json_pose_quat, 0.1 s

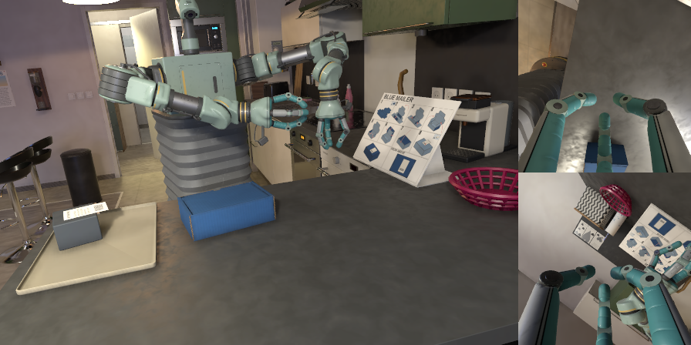R 580 122 293, 49 87 -7, -87 49 -9, 25, tips 0 -24 145, 16 9 145, -17 9 145. L 485 300 151, 4 1 -100, 82 57 4, 30, tips 0 23 147, 19 -12 146, -20 -12 147. Base. Camera 1443 -476 451, -85 43 -30, 48 87 -9
{"right": {"position": [0.580, 0.122, 0.293], "rotation": [0.603, -0.397, 0.616, 0.315], "gripper": 0.025, "thumb": [0.000, -0.024, 0.145], "index": [0.016, 0.009, 0.145], "middle": [-0.017, 0.009, 0.145]}, "left": {"position": [0.485, 0.300, 0.151], "rotation": [0.013, 0.464, 0.886, 0.014], "gripper": 0.030, "thumb": [0.000, 0.023, 0.147], "index": [0.019, -0.012, 0.146], "middle": [-0.020, -0.012, 0.147]}, "base": [0.000, 0.000, 0.000]}

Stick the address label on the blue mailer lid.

{"right": {"position": [0.630, 0.079, 0.277], "rotation": [0.647, -0.304, 0.667, 0.207], "gripper": 0.003, "thumb": [0.000, -0.014, 0.142], "index": [0.005, 0.003, 0.140], "middle": [-0.005, 0.003, 0.140]}, "left": {"position": [0.486, 0.297, 0.151], "rotation": [0.010, 0.464, 0.886, 0.015], "thumb": [0.000, 0.023, 0.146], "index": [0.020, -0.012, 0.146]}}
